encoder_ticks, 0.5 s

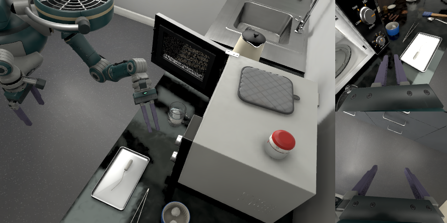R joints 95 6 -84 92 -83 89 28, 292 48 132, -3 12 -99, 86 -51 -8, 80. L joints 26 25 30 97 33 -82 148, 470 423 126, 81 4 -58, -5 -99 -13, 17. Torso joints 591. Camera 945 189 843, -56 33 -76, 37 92 13
3126,2113,1087,3094,1103,3063,2362,80,2345,2334,2393,3147,2420,1118,3735,17,591

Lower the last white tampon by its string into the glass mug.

3126,2113,1087,3094,1103,3063,2361,80,2423,2258,2307,2931,2506,1224,3585,17,591
